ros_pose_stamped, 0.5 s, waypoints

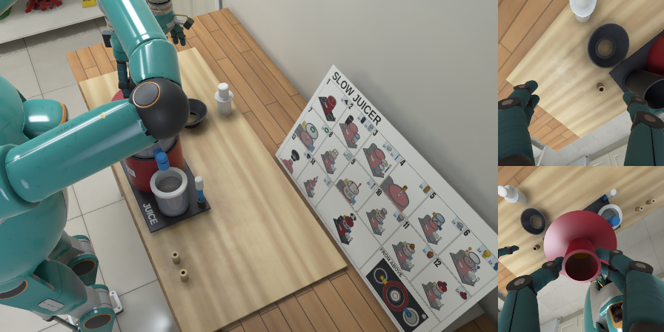R 359 -5 315, 1 -2 -100, -50 -86 1, 43, tips 0 -31 145, 12 29 146, -12 29 147. L 500 231 181, 0 1 -100, -71 -71 -1, 126, tips 0 73 145, 12 -72 147, -12 -72 146. Base. Camera 217 -823 1007, 28 56 -78, 89 -45 0
right_pose: {position: {x: 0.3586, y: -0.0048, z: 0.3152}, orientation: {x: 0.965, y: -0.261, z: 0.006, w: 0.009}}
right_gripper: {position: 0.0427}
right_thumb: {thumb_x: 0.0000, thumb_y: -0.0309, thumb_z: 0.1449}
right_index: {index_x: 0.0115, index_y: 0.0288, index_z: 0.1464}
right_middle: {middle_x: -0.0115, middle_y: 0.0291, middle_z: 0.1465}
left_pose: {position: {x: 0.5000, y: 0.2310, z: 0.1809}, orientation: {x: -0.924, y: 0.383, z: 0.002, w: 0.006}}
left_gripper: {position: 0.1261}
left_thumb: {thumb_x: 0.0000, thumb_y: 0.0729, thumb_z: 0.1453}
left_index: {index_x: 0.0115, index_y: -0.0716, index_z: 0.1468}
left_middle: {middle_x: -0.0115, middle_y: -0.0719, middle_z: 0.1465}
base: {forward: 0.0000, left: 0.0000, turn_left: 0.000}

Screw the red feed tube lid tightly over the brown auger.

right_pose: {position: {x: 0.3541, y: -0.0048, z: 0.3092}, orientation: {x: 0.965, y: -0.261, z: 0.002, w: 0.009}}
right_gripper: {position: 0.0283}
right_thumb: {thumb_x: 0.0000, thumb_y: 0.0002, thumb_z: 0.1328}
right_index: {index_x: 0.0115, index_y: 0.0032, index_z: 0.1382}
right_middle: {middle_x: -0.0115, middle_y: 0.0036, middle_z: 0.1386}
left_pose: {position: {x: 0.5002, y: 0.2307, z: 0.1809}, orientation: {x: -0.924, y: 0.383, z: 0.002, w: 0.006}}
left_thumb: {thumb_x: 0.0000, thumb_y: 0.0726, thumb_z: 0.1453}
left_index: {index_x: 0.0115, index_y: -0.0715, index_z: 0.1468}
left_middle: {middle_x: -0.0115, middle_y: -0.0722, middle_z: 0.1471}
base: {forward: -0.0005, left: 0.0004, turn_left: 0.000}
